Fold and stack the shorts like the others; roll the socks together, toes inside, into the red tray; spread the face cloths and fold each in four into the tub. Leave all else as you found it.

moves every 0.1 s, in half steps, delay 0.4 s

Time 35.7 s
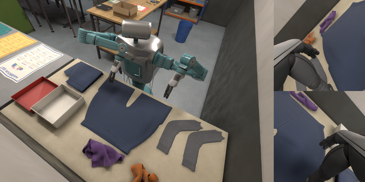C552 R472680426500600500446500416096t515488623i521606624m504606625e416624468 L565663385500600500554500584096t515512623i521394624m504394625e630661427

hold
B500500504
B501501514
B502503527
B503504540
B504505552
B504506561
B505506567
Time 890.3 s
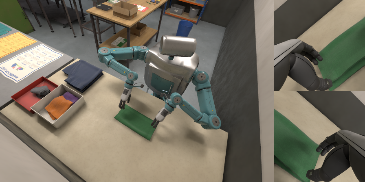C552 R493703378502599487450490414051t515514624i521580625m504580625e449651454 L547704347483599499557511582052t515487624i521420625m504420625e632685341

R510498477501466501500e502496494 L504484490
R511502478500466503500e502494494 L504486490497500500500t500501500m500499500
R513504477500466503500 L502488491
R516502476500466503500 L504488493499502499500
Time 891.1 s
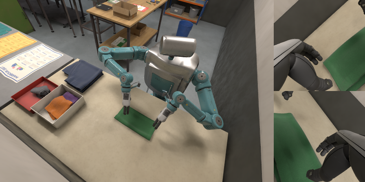C552 R497698366503600493496493400051t515514624i521579625m504580625e450648451 L548695342485599496558513580053t515487624i521419625m504419625e632679339

R518506476500466503500 L506486490497502500500
R518506476502464504500 L508486488497502500500
R517506478503464503500 L511486488497504500500
R516504479501466501500e515506471 L512486487
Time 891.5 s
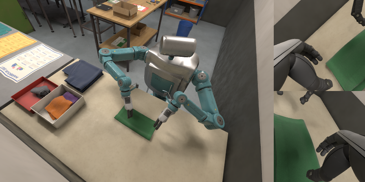C552 R502699360503600496525495403051t515514624i521579625m504580625e453649444 L549692340486599495560513579054t515488624i521419625m504419625e634677338

R512506484500466503500 L513484485497502500500
R509506487500466503500 L517484481496504499500i500499500
R511508488501472501500 L524478473496504499500
R510510485501478501500i500501500 L532472467496504499500
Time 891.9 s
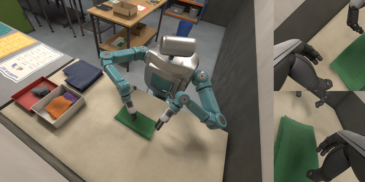C552 R505700355502600498549497413051t515514624i521579625m504580625e456651438 L551689337485599493561515578054t515488624i521419625m504419625e637676338

R510512485499482501500 L535470464496504499500
R509512487499484501500t500499500m500501500 L536470462494506500500t500501500m501499500e549476511
R506512490500486500500 L538472464
R508510491500486500500 L539472462497504500500
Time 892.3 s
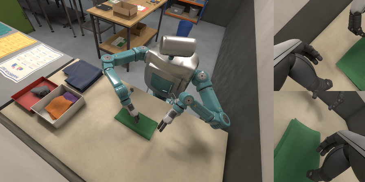C552 R507701352502600499565498424051t515514624i521579625m504580625e458653434 L554686333486599491563516576054t515488624i521419625m504419625e641674339

R505512494500486500500 L538474464496504499500
R504512496500486500500 L538474464496504499500
R503510497501488501500 L534476468497504500500
R501508499501490501500i500501500 L531478471497502500500
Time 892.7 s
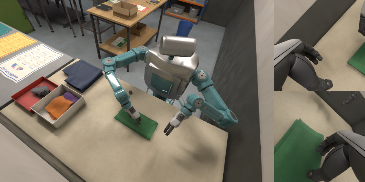C552 R510704349501600499575498434052t515513624i521580625m504580625e461657429 L563678324486598488566518573055t515488624i521418625m504418625e652668342

R501506499500492500500 L521486479497502500500
R500504500 L513490488
hold
hold
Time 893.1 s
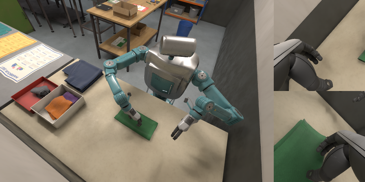C552 R510706348501600499581499441052t515513624i521580625m504580625e463659427 L570674318485598486568520571055t515488624i521418625m505418625e658666344

hold
R501502501
R503504505500498500500t500499500i500501500m500501500
R506506511
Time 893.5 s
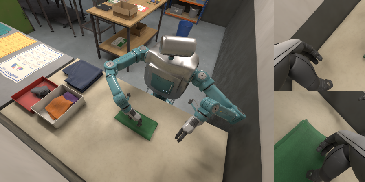C552 R510707348501600499583499444053t515513624i521581625m504580625e464660426 L573671315485598485569521570055t515488624i521418625m505418625e660665345

R511510515t500498500m500502500
R512516516501498501500i500501500
R511522515e496502504
R508524509500498500500
R505522507
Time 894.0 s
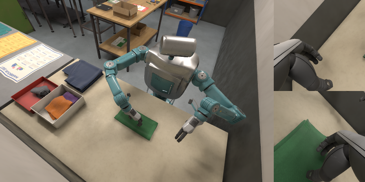C552 R511707349501600499583499444054t515513624i521581625m504581625e463660427 L573671315485598485569521570055t515488624i521418625m505418625e660665345

R502516504
R501510501
hold
R500502500
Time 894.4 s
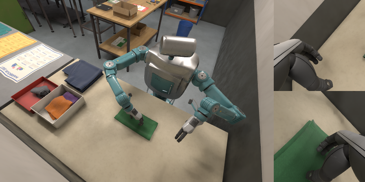C552 R513712353501600500584499446056t515511624i521582625m504582625e462662428 L573671315485598485569521570055t515488624i521418625m505418625e660665345

hold
Rt501500500
hold
R500504500
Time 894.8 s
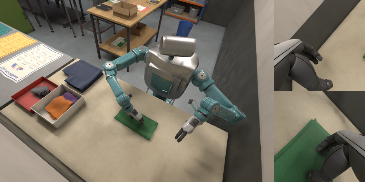C552 R514714353501600499584499446056t515511624i521582625m504582625e462662428 L573671315485598485569521570055t515488624i521418625m505418625e660665345

R500504500500502500500
R500504500
R500506500
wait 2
R500506500
Rt500503500i500498500m500498500
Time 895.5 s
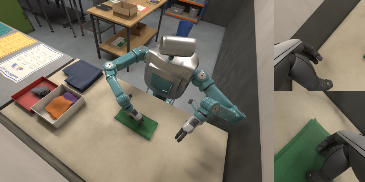C552 R514714353501600499583499445056t515511624i521582625m504582625e462662429 L573671315485598485569521570055t515488624i521418625m505418625e660665345

Rt501509500i500495500m500497500
R500508500t501518498i500489499m500494499
Rt502525496i499484498m500492499
Rt501522496i499485498m500491499
Rt501512498m500493500
Rt500503500i500495500m500495500
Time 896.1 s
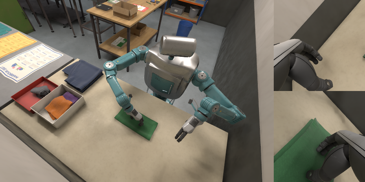C552 R514715353501600499583499445051t515514624i521580625m504581625e462663429 L573671315485598485569521570055t515488624i521418625m505418625e660665345

Rt500496501i501500500m500499500
R499506501t499490502i501505501m500502501
Rt499485502i501508501m500504501
Rt499486502i500508501m500504501
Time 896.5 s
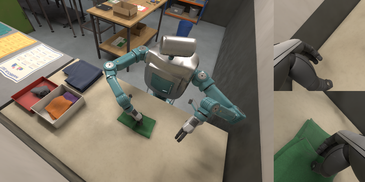C552 R514715353501600499583499445019t516535621i520566624m504571624e462663428 L573671315485598485569521570055t515488624i521418625m505418625e660665345

Rt499487502i500508501m500504501
R500508500t499490501i500506501m500504501
Rt500492501i500505501
Rt500499501i500500501m500499501
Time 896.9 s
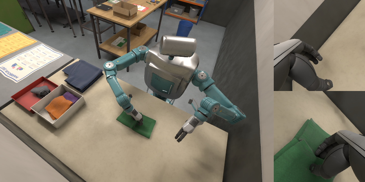C552 R514715353501600499583499445030t516526623i521570625m504572624e462663429 L573671315485598485569521570055t515488624i521418625m505418625e660665345

Rt501509499i500496499m500498500
Rt502519497i500490498m500495499
R499508501t502527493i500485496m500492497
Rt502522494i500487497m500493498
Rt501515496i499490498m500494499
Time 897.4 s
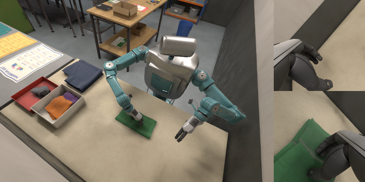C552 R514715353501600499583499445043t515517624i521575626m504575625e462663428 L573671315485598485569521570055t515488624i521418625m505418625e660665345

Rt501508498
R500508500t500503500i500495500m500497501
Rt500500501i500497500
R497508500t500499501i500498500
